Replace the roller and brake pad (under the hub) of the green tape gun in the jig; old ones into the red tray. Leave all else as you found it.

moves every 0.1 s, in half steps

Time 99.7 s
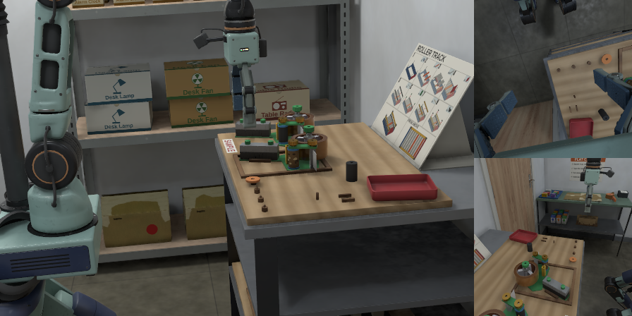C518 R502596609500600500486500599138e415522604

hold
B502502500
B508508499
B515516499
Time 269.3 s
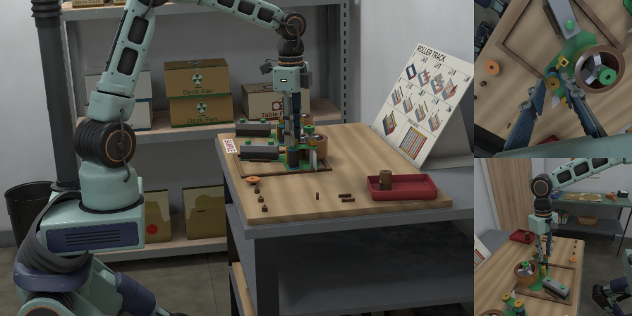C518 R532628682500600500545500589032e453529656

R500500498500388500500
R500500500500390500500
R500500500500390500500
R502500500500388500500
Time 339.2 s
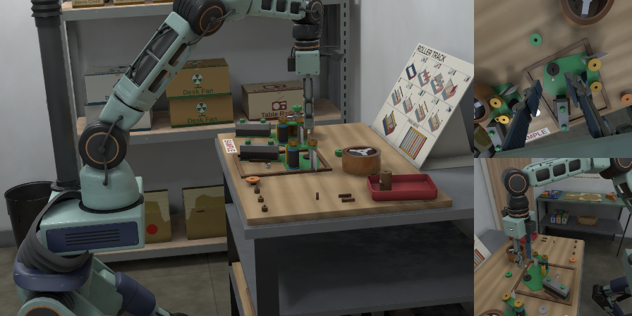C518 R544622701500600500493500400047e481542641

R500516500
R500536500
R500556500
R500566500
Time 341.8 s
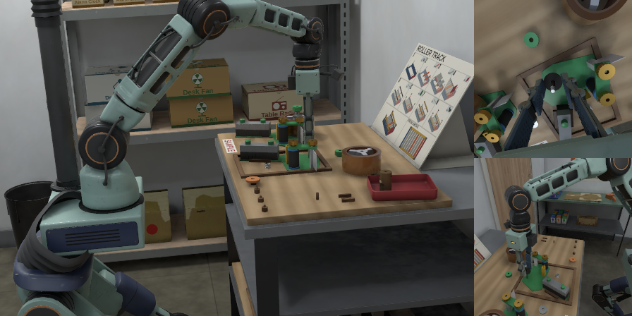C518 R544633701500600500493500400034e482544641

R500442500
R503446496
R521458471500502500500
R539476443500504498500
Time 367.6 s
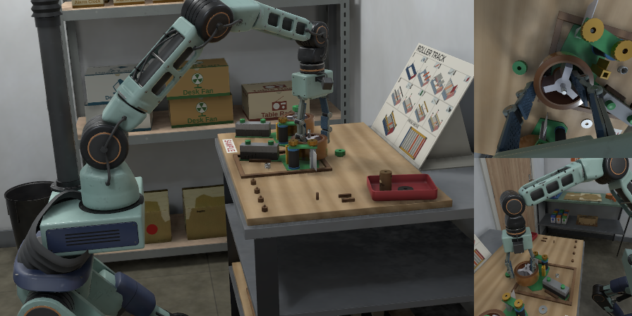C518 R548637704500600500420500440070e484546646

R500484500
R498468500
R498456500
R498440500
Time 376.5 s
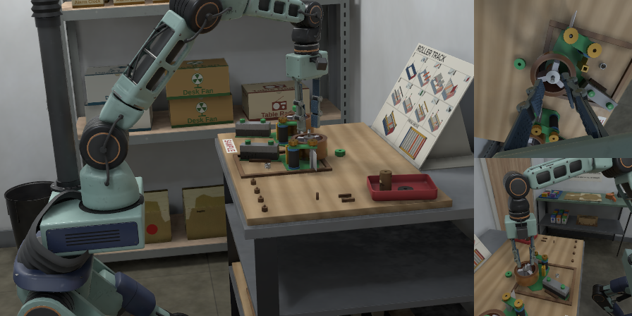C518 R543623701500600500420500440034e478540643

R440464469
R424470461
R416484458500500502495
R416502458
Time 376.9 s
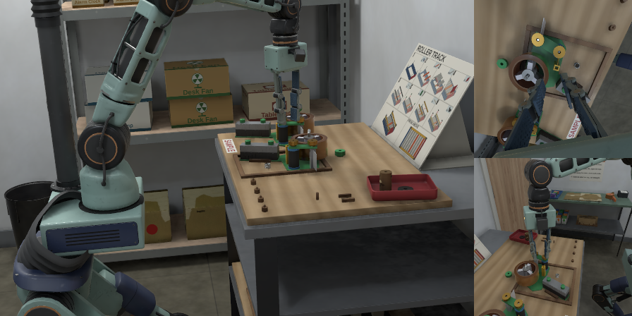C518 R528617693501600501420501440029e462530637

R427530463498500502500
R446562475
R470582486
R487582494
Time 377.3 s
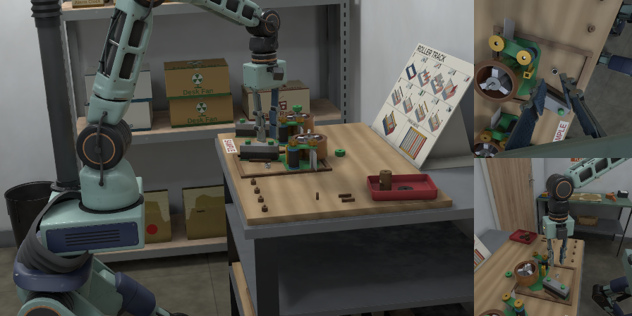C518 R516629687500600500420500440029e453526635

R496568499
R500548500
R500526500
R500510500
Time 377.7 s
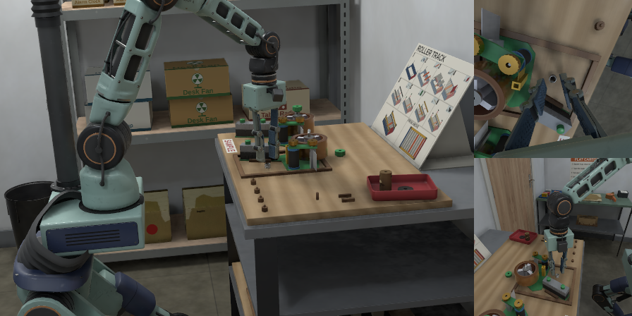C518 R515640687500600500420500440029e458528636

hold
hold
R500512500
R500522500
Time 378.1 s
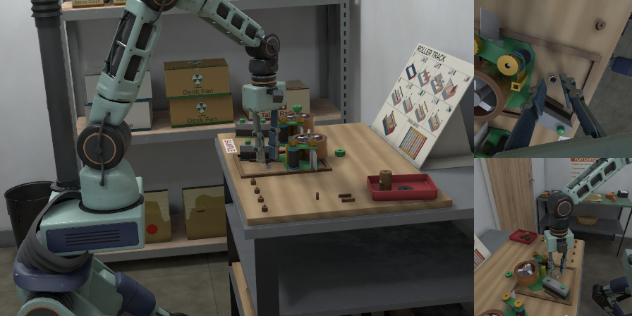C518 R516641687500600500420500440029e458528636

R500524500
R502518500
R502510500
hold
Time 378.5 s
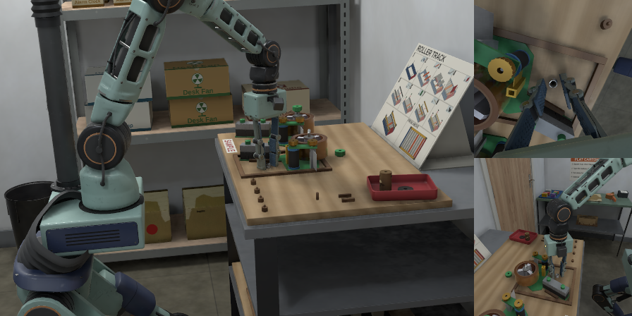C518 R516645687500600500420500440029e460529636

hold
R500500500500500500482
hold
hold
hold
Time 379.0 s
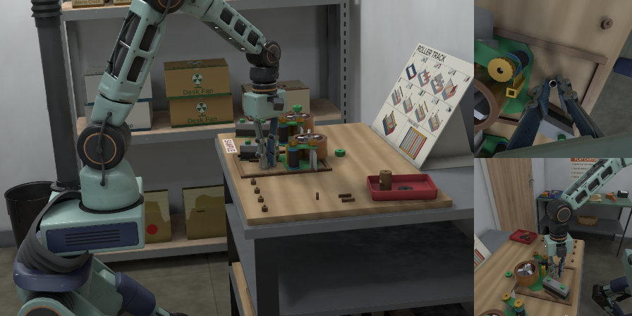C518 R516645687500600500420500440015e460529636

hold
hold
R500488500
R500474500
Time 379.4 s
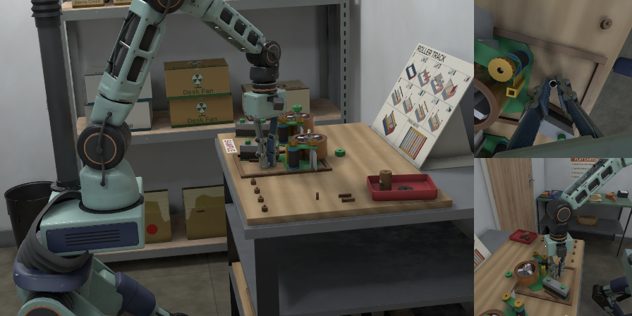C518 R516644687500600500420500440014e460529636

R500444500
R502418502
R515400508
R533404518
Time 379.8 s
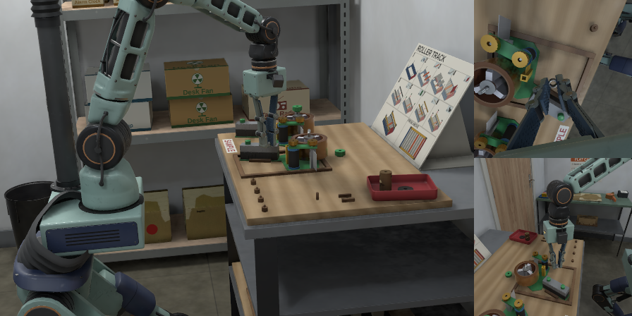C518 R516631687500600500420500440014e453526636

R561432535
R585466548
R595494552
R591508549
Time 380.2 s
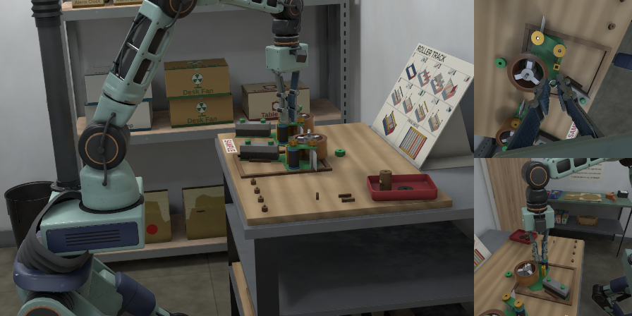C518 R533618697499600500420499440014e468533640

R570512539
R543510525
R520504512
hold
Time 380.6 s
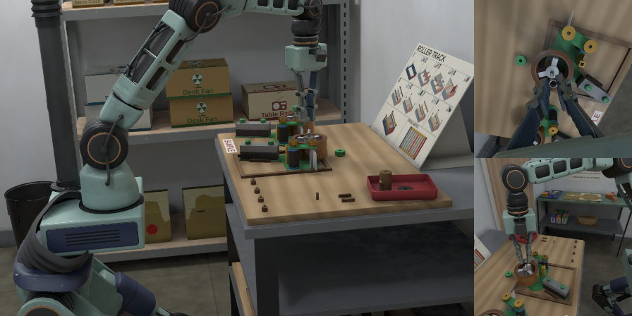C518 R544620703499600500420499440014e478541645

hold
R500500500
R502502500
R503512494
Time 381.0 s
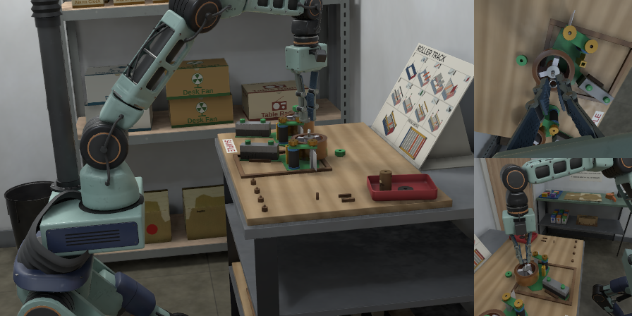C518 R544620703500600500420500440014e478541645

R505520489
R503522492e506502487
R501520496e507504491
R500518498
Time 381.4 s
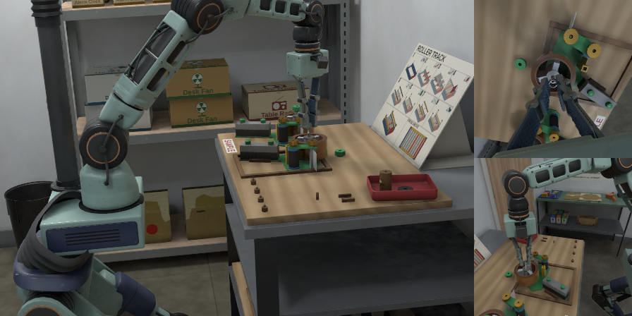C518 R544623701500600500420500440014e479541643

R500518500
R500516500
R500518500
R500516500
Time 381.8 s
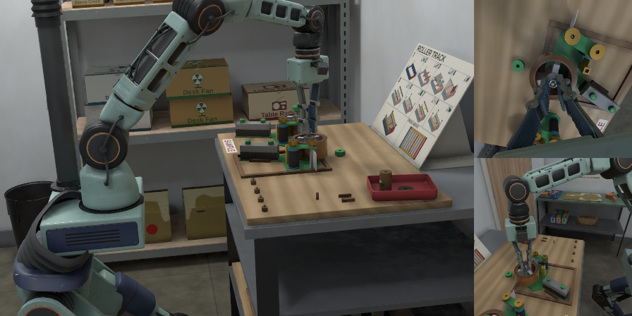C518 R544627701500600500420500440014e480542643

R500514500
R500508500
hold
hold
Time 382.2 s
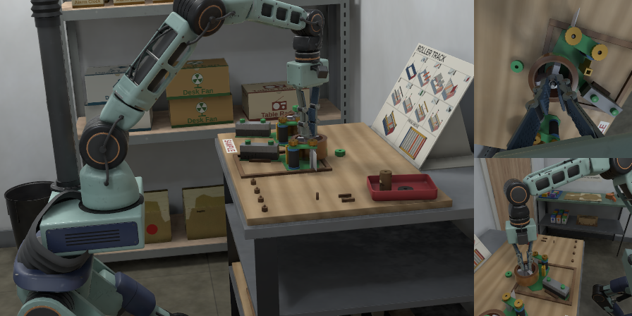C518 R544629701500600500420500440014e480542643

R500502500500500500510
R500502500500500500509
hold
hold
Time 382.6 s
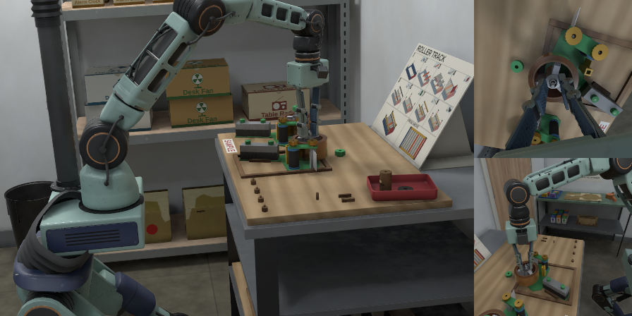C518 R544630701500600500420500440024e480542643

R500496500
R500490500
R500478500
R500468500
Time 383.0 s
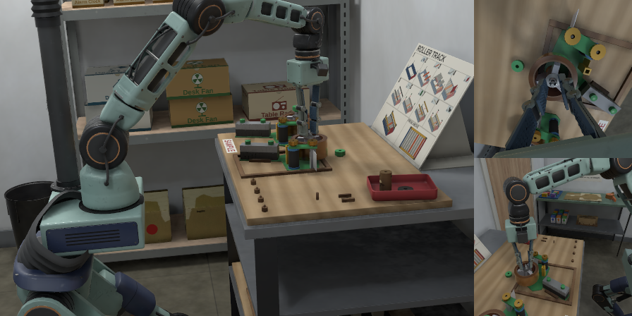C518 R544627701500600500420500440024e480542643

R510462503500484500504
R529460506500454500500
R550472510500424500510
R566494510500400500500
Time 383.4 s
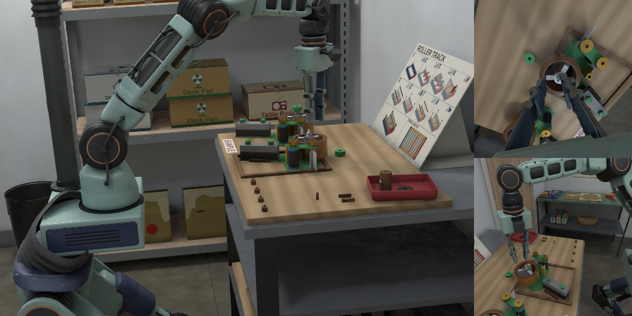C518 R550619702500600500443500418033e484546644

R570516511500392500505
R566532512500398498500
R550538510500422498500
R529536504500454498500
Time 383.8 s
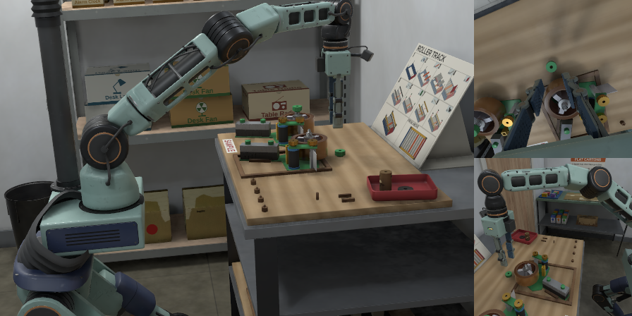C518 R564625705499600500511500401038e495560650

R512526502500480498500
hold
hold
R500500500500500500500
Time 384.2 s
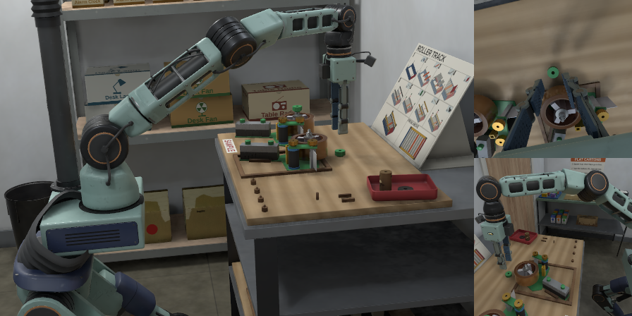C518 R565628705500600500520500402038e497562650

hold
hold
R500512500
R500524500
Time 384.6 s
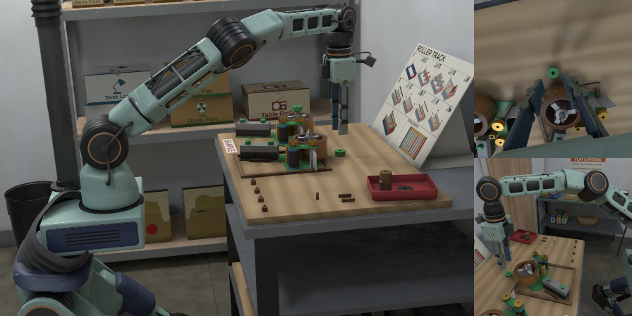C518 R565629705500600500520500402038e497562650

R502540500
R502550500
R500556500
R500550500
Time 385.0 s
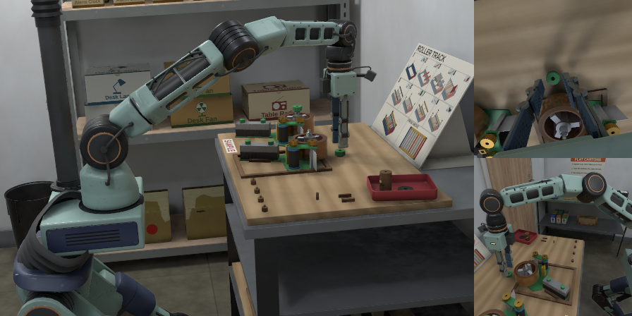C518 R565639705500600500520500402038e498564649

R500536500
R502520500
R500508500
hold
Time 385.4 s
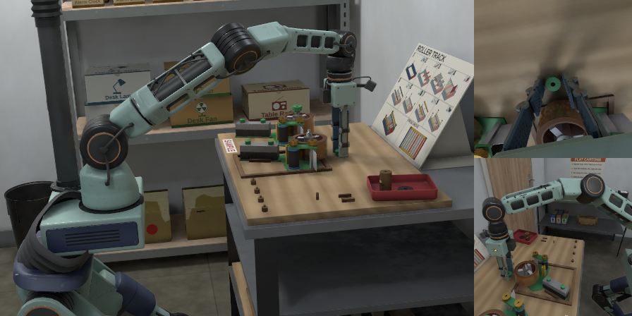C518 R565645705500600500520500402038e499565648

hold
R500498500500500500479
hold
R500500500
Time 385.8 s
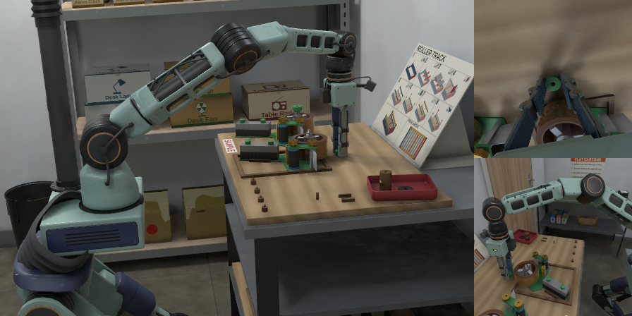C518 R565644705500600500520500402027e499565648

hold
hold
hold
hold
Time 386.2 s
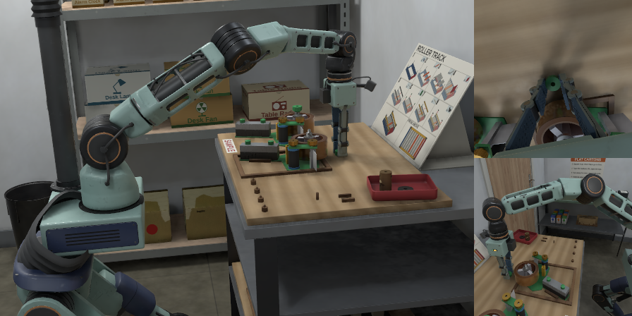C518 R565644705500600500520500402026e499565648

hold
R500490500
R500476500
R500448500
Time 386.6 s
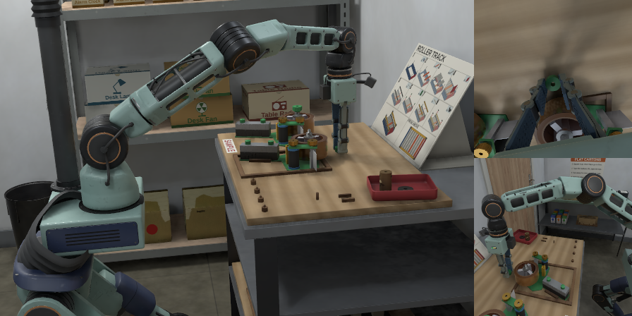C518 R565641705500600500520500402026e499564648

R498428498500498500500
R490412497500494500500
R475408495500486500500
R448426488500468500500
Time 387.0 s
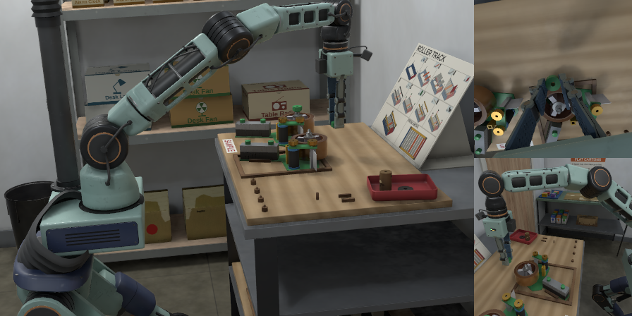C518 R563624704500600500526500403026e495559648

R427452481500452500500e461438445
R421480478498448500500
R423500480498452502500
R442508485500464502500
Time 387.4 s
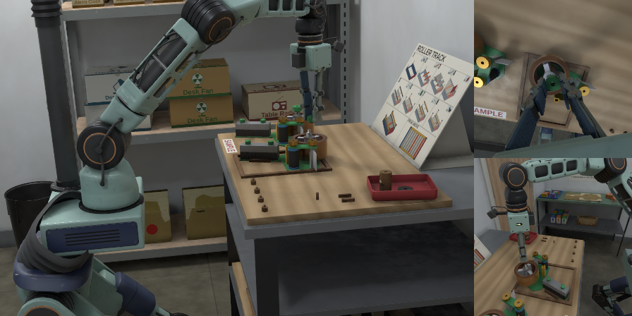C518 R545619700501600500561499421026e485546637

R466506490500478502500
R485504496500490502500
hold
R500500500
hold
R502502502
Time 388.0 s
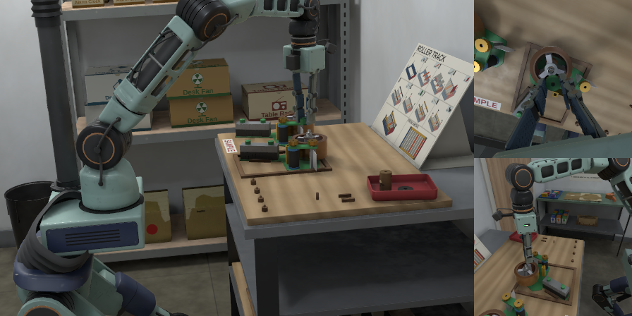C518 R542619699500600500566500425026e483543634

R509510509
R516520516
R512522513
R505518505
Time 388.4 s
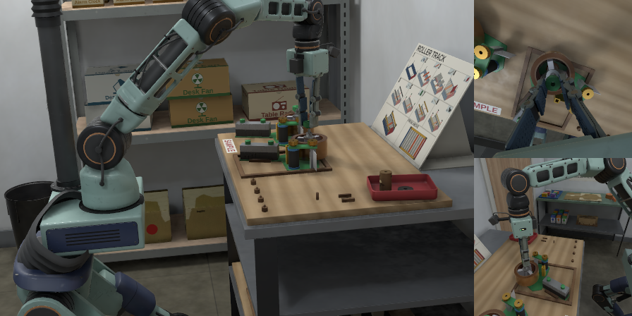C518 R544623701500600500566500425026e486546636

R500514500
R500514500
R500508500
R500506500
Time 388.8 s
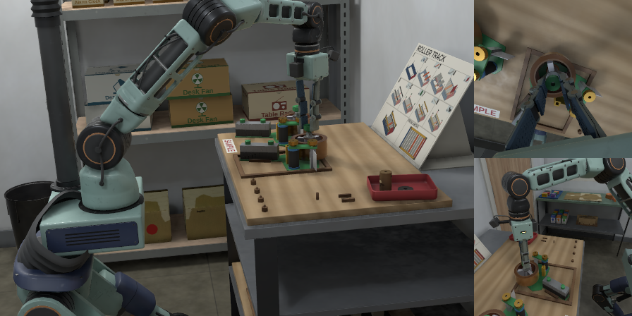C518 R544625701500600500566500425026e486546636

hold
hold
R500506500500546500500
R500506500500592502500
R500506500500612502500
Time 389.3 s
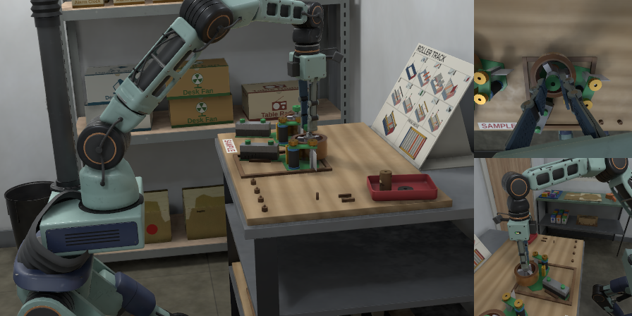C518 R544625701500600500528500404026e485545638

R500506500500612500500
R500506500500612500500
R500506500500612500500
R500506500502614500500
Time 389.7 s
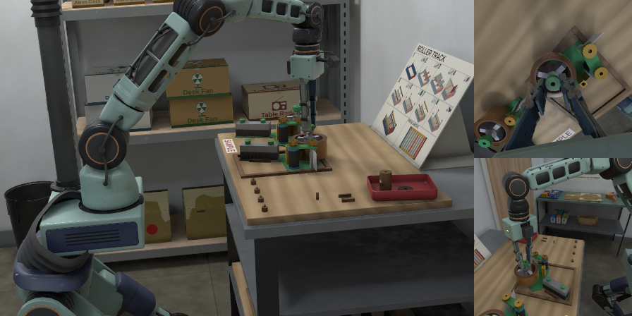C518 R544625701500600500448500415026e481542642

R500504500502614500500
R500504500500612500500
R500504500500612500500
R500504500500612500500
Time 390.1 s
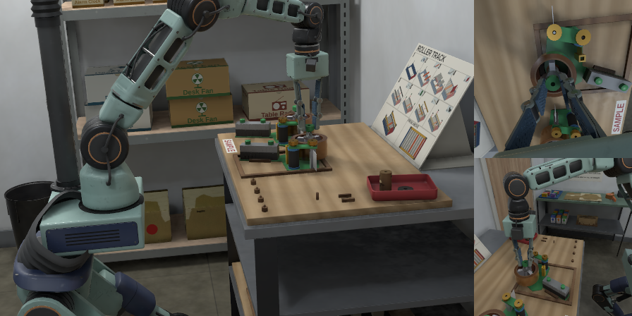C518 R544625701500600500402500481026e477540646

R500504500500614502500
R500504500502612502500
R500504500502610500500
R500504500500612500500
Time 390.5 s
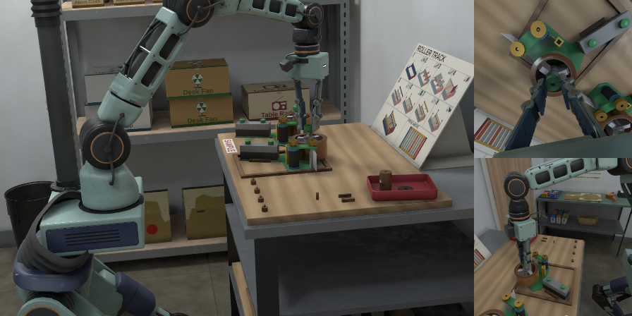C518 R544625701501600500420500560026e474539650

R500504500500614502500
R500504500500614502500
R500504500500612502500
R500504500502612500500
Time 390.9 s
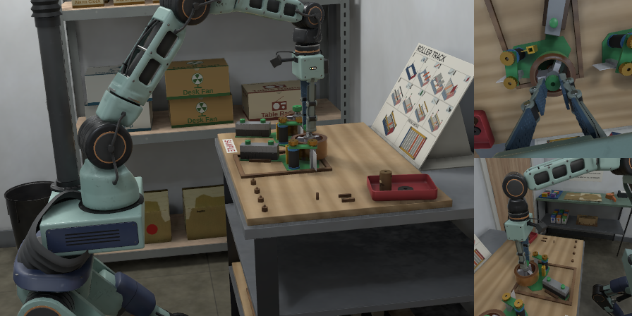C518 R545625701500600500481500598026e472538654

R498502500502614500500
R500502500502614502500
R500502500502614502500e495500511
R498502500500612500500
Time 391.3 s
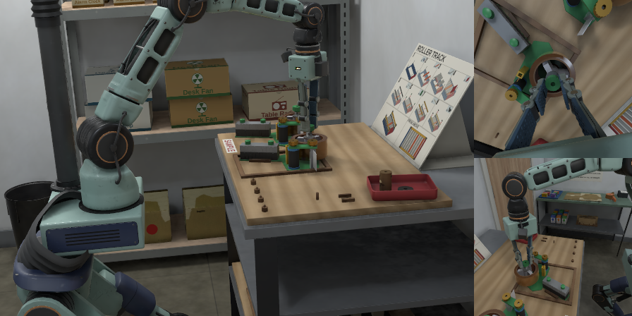C518 R545625701500600500568500573026e470538657

R498502500500612500500
R498502500500614500500
R498502500500612500500
R500502500500610500500
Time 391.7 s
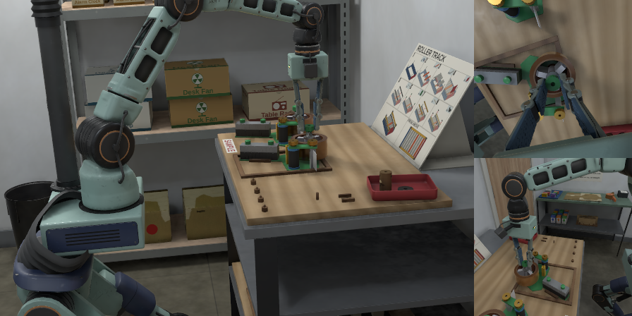C518 R544625701500600500600500499026e468538661

R500502500500612500500
R500502500502612500500
R500502500502606500500
R500502502500580500500
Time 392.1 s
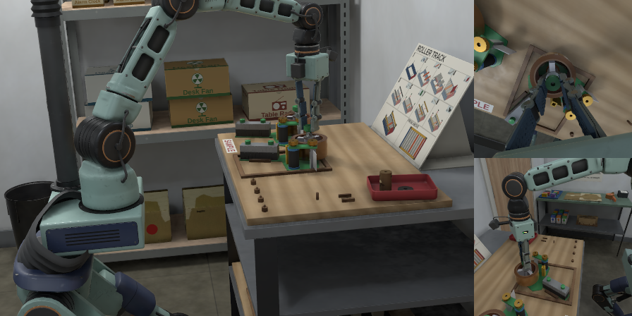C518 R544625701500600500569500428026e466538664

R500502502500552502500
R500502500500538502500
R500504500500536502500e486510534
R500504500500534502500e474520566
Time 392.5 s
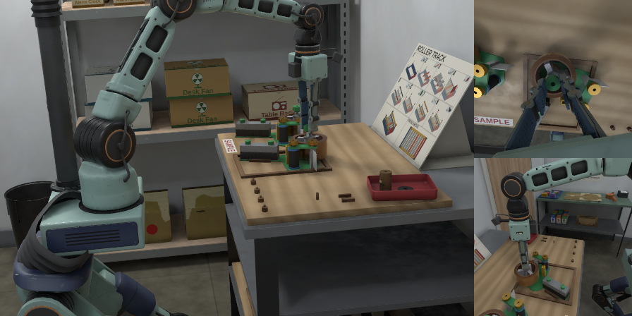C518 R544625701500600500544501410026e464539668

R498504500500534500500e468532583
R500502500500524500500e476528562
hold
R500502500
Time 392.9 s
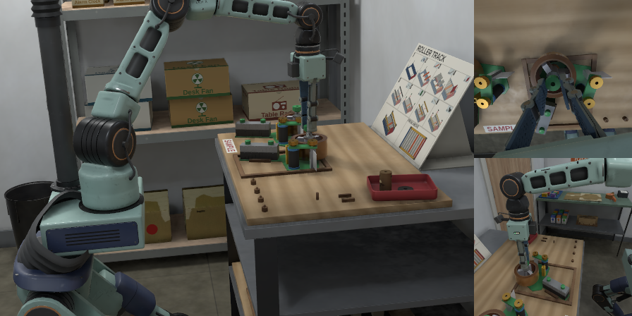C518 R544625701500600501531501405026e460544680

hold
R500502500500500500510
R500502500500500500509
hold
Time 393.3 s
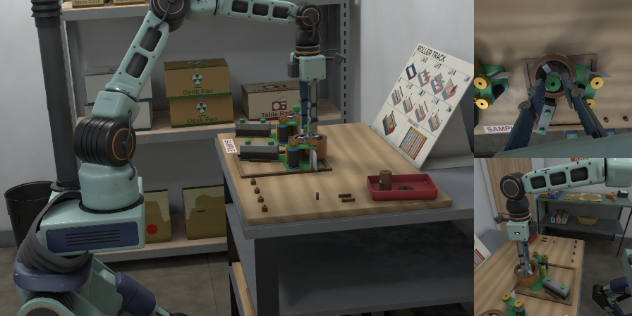C518 R544625701500600500531500405035e460544680

hold
R500500500500498500500
R500500500500466500500
R500500500500422498500
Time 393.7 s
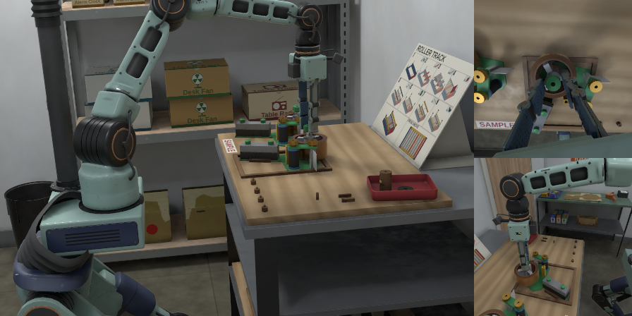C518 R544625701500600500540500408035e460544680

R500498500500396498500
R500498500500388500500
R500500500500388500500
R500500500500390500500
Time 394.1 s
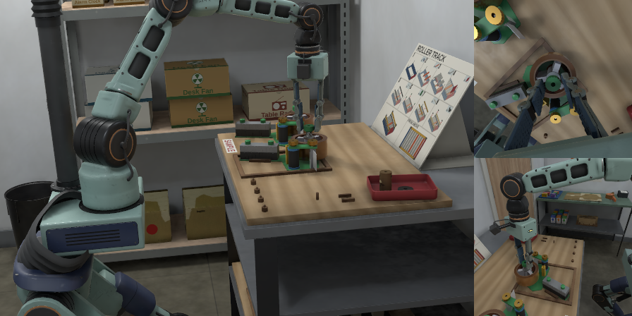C518 R544625701500600500597500475035e462541675

R500498500500390500500
R502500500500388498500
R500500500500390498500
R500500500500390500500
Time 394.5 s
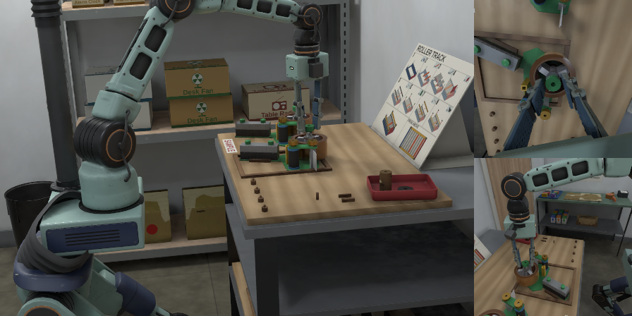C518 R544625701500600500589500546035e463540670

R500500500500388500500
R500498500500390500500e506498487
R500498500500388500500
R500502500500388500500
